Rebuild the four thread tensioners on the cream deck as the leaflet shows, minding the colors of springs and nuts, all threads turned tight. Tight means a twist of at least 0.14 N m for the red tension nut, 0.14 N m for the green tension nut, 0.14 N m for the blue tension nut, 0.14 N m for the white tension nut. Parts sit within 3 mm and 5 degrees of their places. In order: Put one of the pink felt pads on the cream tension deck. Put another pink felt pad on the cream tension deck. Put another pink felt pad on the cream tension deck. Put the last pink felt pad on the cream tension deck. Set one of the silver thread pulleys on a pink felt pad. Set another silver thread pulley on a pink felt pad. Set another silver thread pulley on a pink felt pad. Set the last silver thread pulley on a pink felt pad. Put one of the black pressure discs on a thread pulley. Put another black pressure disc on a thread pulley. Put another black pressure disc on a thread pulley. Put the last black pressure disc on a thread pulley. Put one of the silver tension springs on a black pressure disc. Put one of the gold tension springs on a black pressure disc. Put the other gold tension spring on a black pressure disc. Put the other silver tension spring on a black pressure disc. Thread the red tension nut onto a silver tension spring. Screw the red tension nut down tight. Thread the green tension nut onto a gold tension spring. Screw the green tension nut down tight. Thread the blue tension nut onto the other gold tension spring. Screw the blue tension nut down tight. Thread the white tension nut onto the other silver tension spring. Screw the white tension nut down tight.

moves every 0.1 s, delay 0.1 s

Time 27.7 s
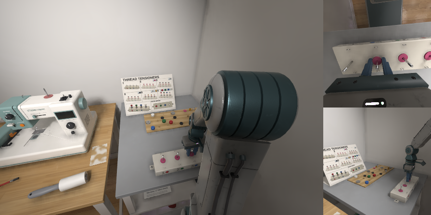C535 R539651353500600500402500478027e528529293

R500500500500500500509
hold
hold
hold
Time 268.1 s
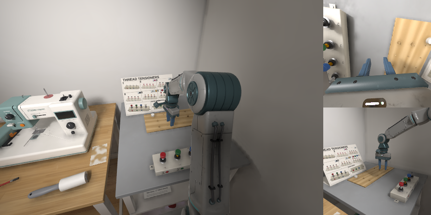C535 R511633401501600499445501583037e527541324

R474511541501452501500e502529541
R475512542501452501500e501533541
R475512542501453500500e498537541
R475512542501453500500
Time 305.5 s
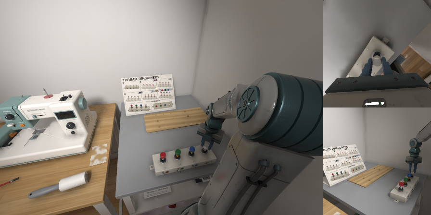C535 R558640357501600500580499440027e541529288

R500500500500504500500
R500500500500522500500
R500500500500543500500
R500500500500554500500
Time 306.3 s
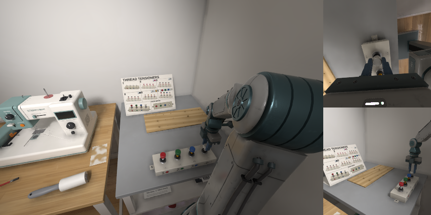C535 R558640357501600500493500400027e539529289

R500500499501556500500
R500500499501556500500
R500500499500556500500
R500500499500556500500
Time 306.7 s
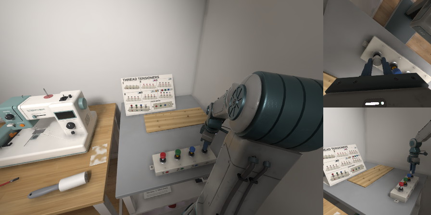C535 R558640357500600500424500435027e537529289

R499500499500556500500
R499500499500556500500
R499499499500556500500
R499499499500556500500
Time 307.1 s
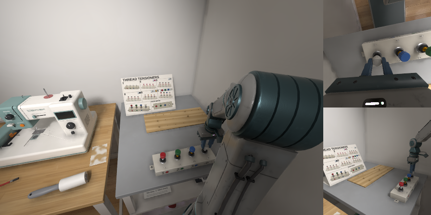C535 R558640357500600500400500508027e536529289

R499499499500556500500
R499499499500556500500
R499499499500556500500e501500498
R499499499500556500500
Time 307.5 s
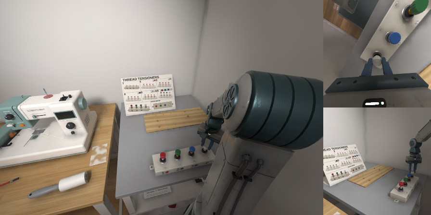C535 R558640357501600500436500577027e536529289

R499499499500556500500
R499499499500556500500
R499499499500556500500
R499499499500556500500
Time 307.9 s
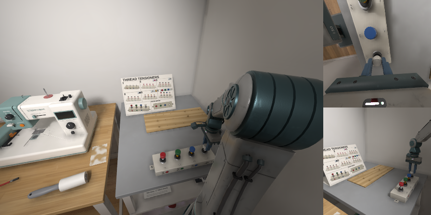C535 R558640357501600500510500600027e535529290

R499499500500556500500
R499499500500556500500
R499499500501553500500
R499499500500535500500
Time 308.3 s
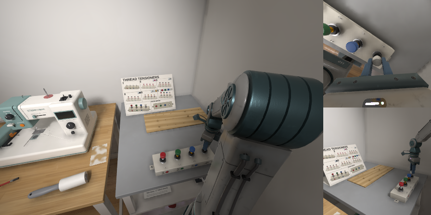C535 R558640357501600500577500564028e535529290

R499499499500515500500
hold
hold
R499500499500514500500
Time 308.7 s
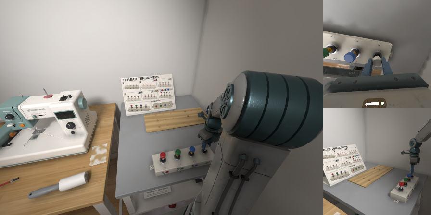C535 R558640357501600500589499546027e534529290

R499500499500525500500
R499500499500521500500
hold
hold
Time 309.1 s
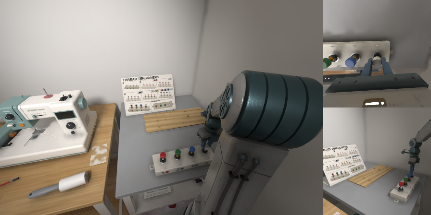C535 R558640357501600500597499525027e534529290

hold
R499500498499501501510
hold
R500499499500501500500
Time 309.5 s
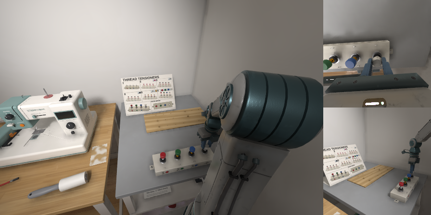C535 R558640357500600500597500523037e534529290

hold
hold
hold
R500486500
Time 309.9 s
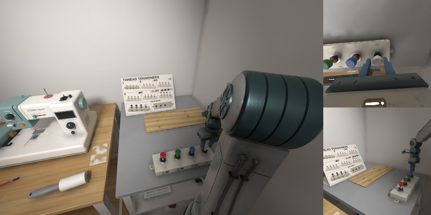C535 R558640357500600500597500522037e534529290

R500470500500500500523
R500458500
R500454500
R500453500
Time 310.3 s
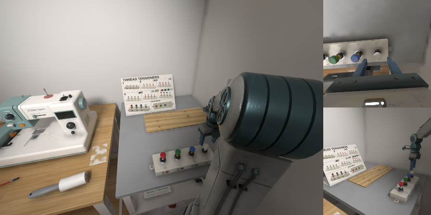C535 R558627357501600500597499522060e529528283

R499454500
R499462500
R500471501
R501485500
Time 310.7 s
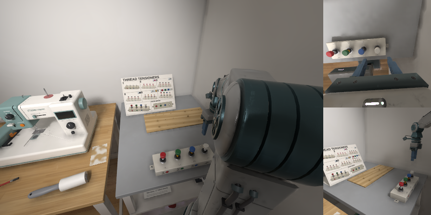C535 R558610357500600500597499522060e526527278

R501495500
hold
R500500500
hold
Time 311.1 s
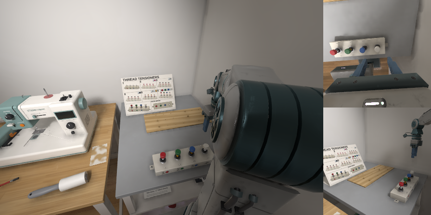C535 R558607357500600500597500522060e526527278

hold
hold
hold
hold
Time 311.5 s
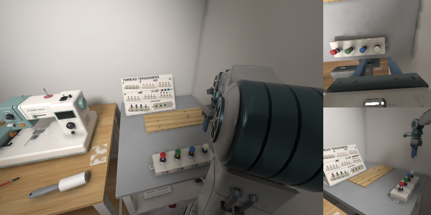C535 R558607357500600500597500522060e526527278

hold
hold
hold
hold
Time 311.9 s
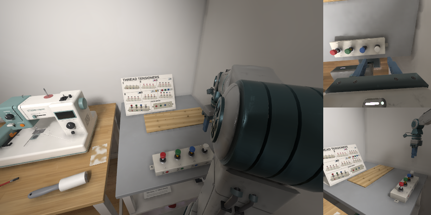C535 R558607357500600500597500522060e526527278

done
